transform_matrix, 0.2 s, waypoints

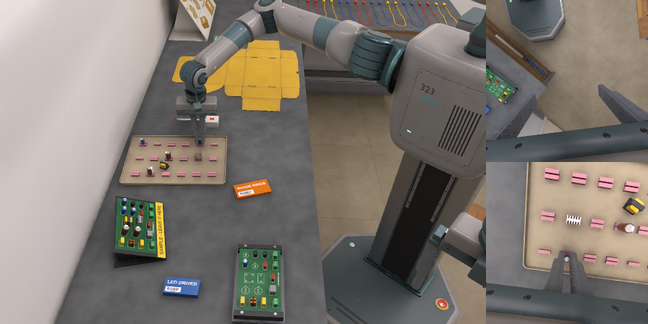R 314 -685 34, 0 1 -100, 68 -73 0, 12. L 558 226 362, 0 0 -100, 0 100 0, 128. Base. Camera 1044 204 992, -53 -50 -68, -69 73 1
right matrix: 0.730 0.683 0.001 0.314 0.683 -0.730 0.006 -0.685 0.005 -0.004 -1.000 0.034; gripper: 0.012
left matrix: -1.000 0.000 -0.003 0.558 0.000 1.000 0.001 0.226 0.003 0.001 -1.000 0.362; gripper: 0.128
base: 0.000 0.000 0.000

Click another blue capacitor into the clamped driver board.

right matrix: 0.730 0.683 0.001 0.314 0.683 -0.730 0.007 -0.685 0.005 -0.004 -1.000 0.040; gripper: 0.000
left matrix: -1.000 0.000 -0.002 0.559 0.000 1.000 0.000 0.225 0.002 0.000 -1.000 0.362
